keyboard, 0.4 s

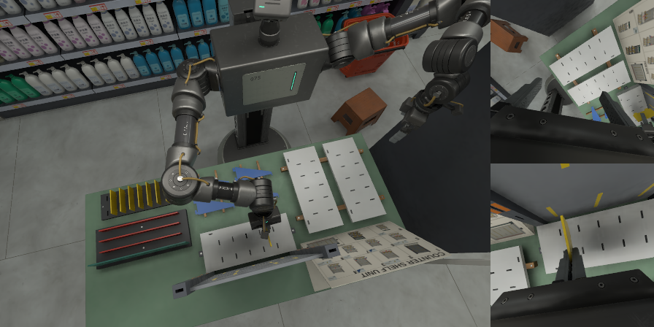R 74 988 103, 13 93 -35, -97 4 -25, 3. L 517 732 417, 0 100 0, -52 0 -85, 110. Base. Camera 1109, -1 93 36, 100 1 0

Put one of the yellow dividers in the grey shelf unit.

R> d35 f43 s8 e1 j2 x3
